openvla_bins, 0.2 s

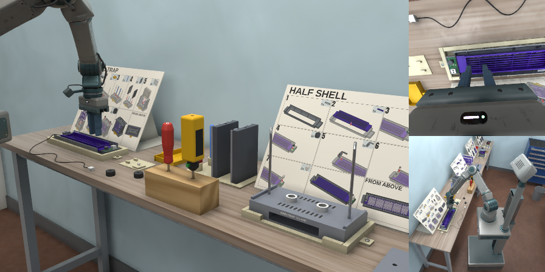R -374 -16 1472, 0 97 25, -74 -17 65, 26. Base. Camera 442, -1 -96 -26

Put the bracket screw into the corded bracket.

160 135 97 129 128 126 66 128 128 128
